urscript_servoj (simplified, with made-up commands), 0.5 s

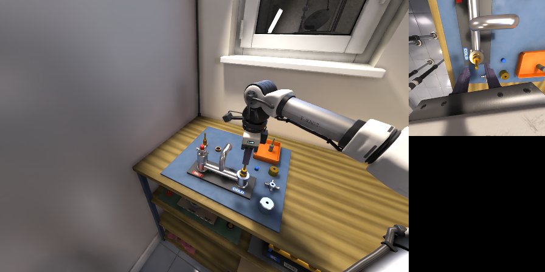R joints 63 113 -77 110 -64 93 144, 672 -23 159, 1 0 -100, 100 -6 1, 34. Torso joints 497. Base. Camera 255 22 526, 79 20 -58, 25 -97 0
servoj([1.1075, 1.9660, -1.3400, 1.9240, -1.1229, 1.6292, 2.5088])
rq_move(177)
set_torso([0.497])
set_base([0.000, 0.000, 0.0000])

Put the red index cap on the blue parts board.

servoj([0.8551, 2.0063, -1.3604, 1.8056, -1.0974, 1.6527, 2.5483])
set_torso([0.498])
set_base([0.000, 0.000, -0.0001])
